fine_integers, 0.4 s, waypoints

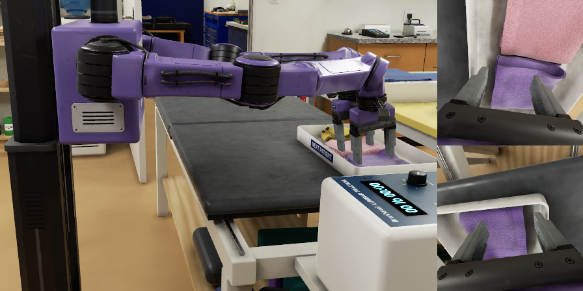R 691 -75 66, 16 7 -98, -98 -10 -17, 75. L 684 32 65, 16 -6 -99, 98 9 15, 70. Base. Camera 180 -1250 439, 10 95 -28, 99 -11 1
69069,-7482,6644,-22115,19931,-1087,7488,68388,3179,6472,20152,21927,916,6993,0,0,0

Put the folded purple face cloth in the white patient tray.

64636,-9119,10128,-22211,20014,-1042,7488,63985,6532,10081,20179,21977,876,6993,-1,1,2
